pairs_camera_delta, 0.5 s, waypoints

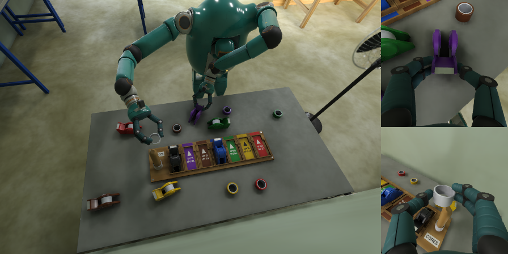R -141 39 666, 53 84 -10, -74 39 -55, 37, tips 0 -30 146, 12 22 146, -12 26 147. L 57 -123 1041, -33 88 33, -89 -41 21, 38, tips 0 28 145, 12 -28 146, -12 -28 146. Base. Camera 879, 3 -50 -87

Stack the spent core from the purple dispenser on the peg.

R: position x=-17 y=+28 z=+0 rotation rx=-4.5 ry=+4.8 rz=-1.8 grip=-4 thumb thumb_x=+0 thumb_y=+3 thumb_z=-1 index index_x=+0 index_y=-1 index_z=+0 middle middle_x=+0 middle_y=-3 middle_z=-1 | L: position x=+0 y=+0 z=+1 rotation rx=+0.1 ry=+0.0 rz=+0.0 grip=-15 thumb thumb_x=+0 thumb_y=-24 thumb_z=-9 index index_x=+0 index_y=+20 index_z=-6 middle middle_x=+0 middle_y=+20 middle_z=-6 | base forward=+0 left=+0 turn_left=+0.0
